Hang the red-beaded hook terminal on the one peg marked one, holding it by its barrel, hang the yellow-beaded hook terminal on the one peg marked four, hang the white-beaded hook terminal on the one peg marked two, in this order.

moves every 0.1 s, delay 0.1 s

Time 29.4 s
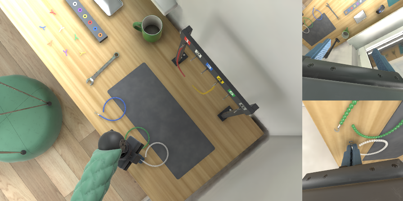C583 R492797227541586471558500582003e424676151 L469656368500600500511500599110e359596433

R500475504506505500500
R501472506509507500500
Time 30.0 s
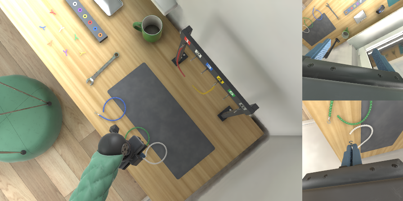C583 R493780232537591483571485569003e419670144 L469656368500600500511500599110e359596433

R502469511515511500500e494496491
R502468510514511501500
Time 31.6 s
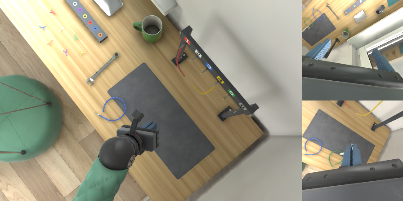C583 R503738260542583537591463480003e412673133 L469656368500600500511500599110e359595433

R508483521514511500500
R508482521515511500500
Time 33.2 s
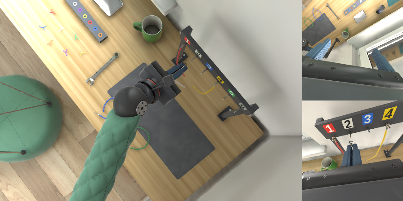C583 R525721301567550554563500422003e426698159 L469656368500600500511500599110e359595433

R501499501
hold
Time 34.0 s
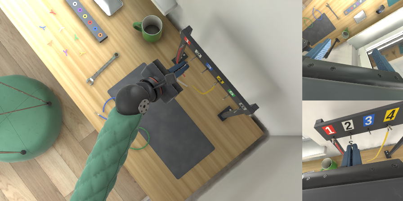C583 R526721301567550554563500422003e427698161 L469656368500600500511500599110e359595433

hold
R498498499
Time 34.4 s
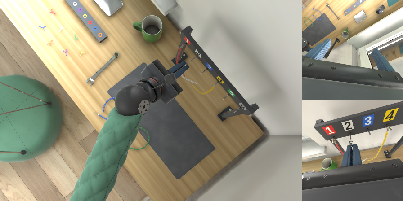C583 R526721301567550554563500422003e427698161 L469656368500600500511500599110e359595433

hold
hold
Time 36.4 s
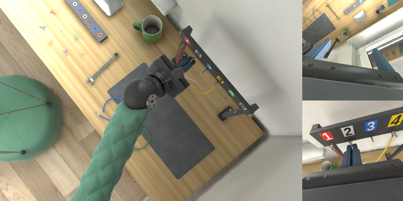C583 R531722305567550554563500422003e429698166 L469656368500600500511500599110e359595433

hold
hold
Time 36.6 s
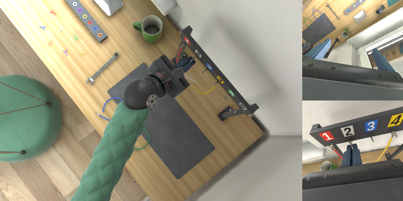C583 R531722305567550554563500422003e429698166 L469656368500600500511500599110e359595433

R498498499500501500511
hold
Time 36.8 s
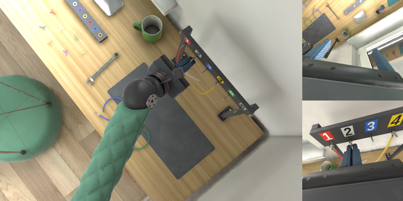C583 R531722305567550554563500422003e429698166 L469656368500600500511500599110e359595433

hold
hold
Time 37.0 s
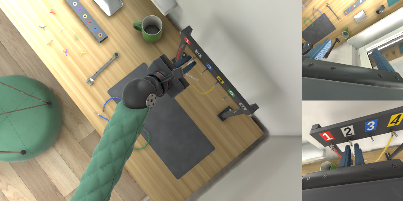C583 R531722305568550554562500422014e429698166 L469656368500600500511500599110e359595433

hold
R497499497
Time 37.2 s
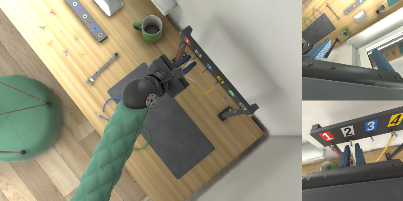C583 R531722305568550554562500422014e429698166 L469656368500600500511500599110e359595433

R495499495
R490498492
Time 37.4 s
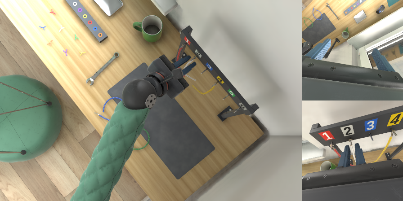C583 R530722304568550554562500422014e429699166 L469656368500600500511500599110e359595433

R485497489500500500517
R479496484e493500484
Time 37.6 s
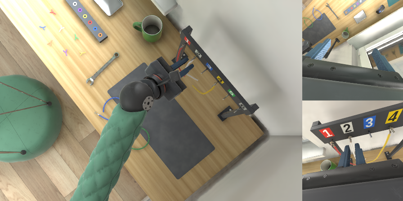C583 R528722303568550554562499422014e428699164 L469656368500600500511500599110e359595433

R474494479500499500538e491498479
R472492477e489500477
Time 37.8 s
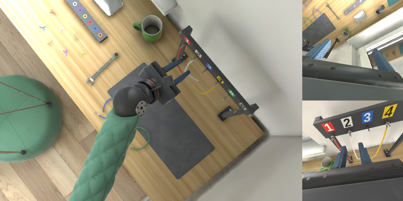C583 R523721299568550554562499422041e426699159 L469656368500600500511500599110e359595433

R471492477500500500508e488501477
R475493481e490499481
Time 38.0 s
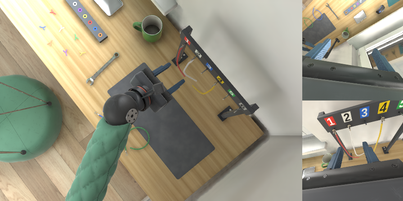C583 R517720294568550554563499422059e423699153 L469656368500600500511500599110e359595433

R483495487
R491497494
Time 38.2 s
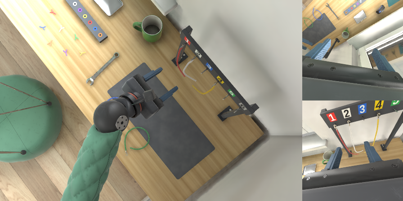C583 R513719290568550554562499422059e420698148 L469656368500600500511500599110e359595433

hold
hold
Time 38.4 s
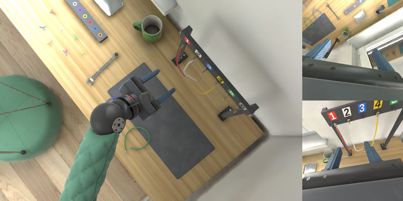C583 R511719289568550554563499422059e419698146 L469656368500600500511500599110e359595433

R498498499 L498498499
hold
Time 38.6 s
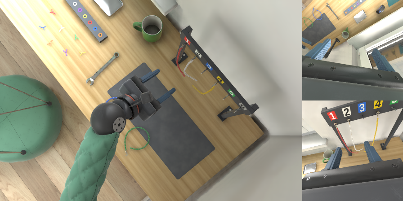C583 R512719290568550554563499422059e419698146 L470656368500600500511500599110e359595433

hold
R499498499
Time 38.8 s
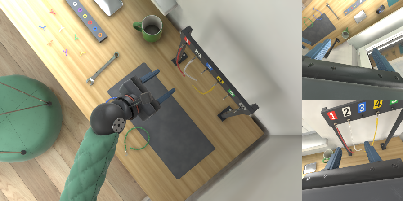C583 R511719289568550554563499422059e419698146 L469656368500600500511500599110e359595433

hold
hold
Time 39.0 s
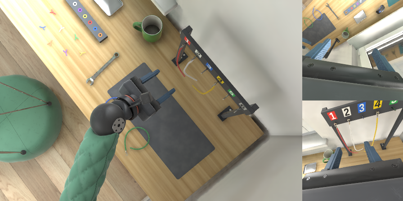C583 R511718289568550554563499422059e419698146 L469656368500600500511500599110e359595433

hold
hold
L498498498
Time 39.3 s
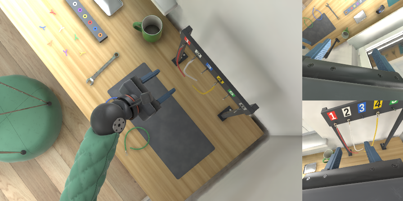C583 R512719289568550554563499422059e419698146 L469656368500600500511500599110e359595433

hold
hold
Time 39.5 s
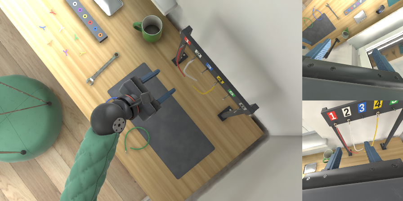C583 R512719289568550554563499422059e419698146 L469656368500600500511500599110e359595433

hold
hold
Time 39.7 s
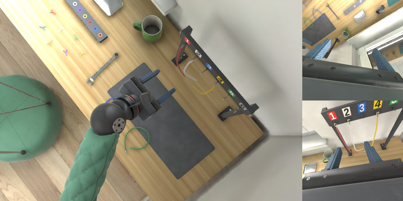C583 R512719289568550554563499422059e419698146 L469656368500600500511500599110e359595433

hold
hold
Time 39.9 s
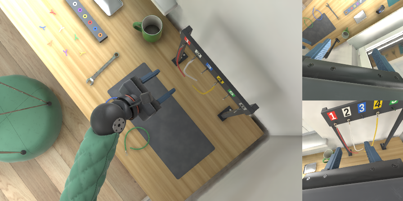C583 R512719289568550554563499422059e419698146 L469656368500600500511500599110e359595433

done
